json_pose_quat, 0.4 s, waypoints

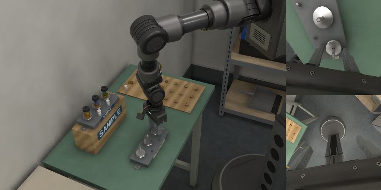R 305 -82 478, 0 0 -100, 0 -100 0, 110. L 102 602 40, 0 0 -100, 98 19 0, 45. Base. Camera -889 999 1125, 72 -26 -64, -37 -93 -5
{"right": {"position": [0.305, -0.082, 0.478], "rotation": [0.000, 1.000, 0.000, 0.000], "gripper": 0.110}, "left": {"position": [0.102, 0.602, 0.040], "rotation": [0.001, 0.637, 0.771, -0.001], "gripper": 0.045}, "base": [0.000, 0.000, 0.000]}

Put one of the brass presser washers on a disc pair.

{"right": {"position": [0.305, -0.081, 0.478]}, "left": {"position": [0.103, 0.602, 0.068]}}
